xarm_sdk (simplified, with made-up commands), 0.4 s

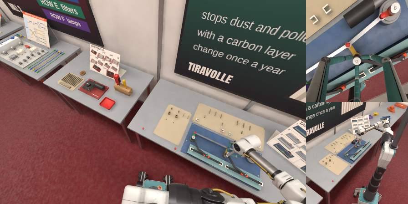R 370 -542 77, -1 0 -100, -99 -12 1, 33, tips 0 -23 199, 20 12 199, -20 12 200. Base. Camera 45 -3 1179, 55 8 -83, 13 -99 -1
arm.set_servo_cartesian([369.9, -542.2, 76.6, 179.7, 0.1, -83.1])
arm.set_gripper_position(159)
arm.move_thumb(0.0, -22.5, 199.3)
arm.move_index(19.6, 11.5, 199.5)
arm.move_middle(-19.9, 11.8, 199.8)
base.move(0.0, 0.0, 0.0)

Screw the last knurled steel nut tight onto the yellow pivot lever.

arm.set_servo_cartesian([370.0, -542.2, 76.7, 179.7, 0.1, -83.2])
arm.set_gripper_position(102)
arm.move_thumb(0.0, -20.7, 199.3)
arm.move_index(12.6, 7.3, 199.5)
arm.move_middle(-15.9, 9.0, 199.0)
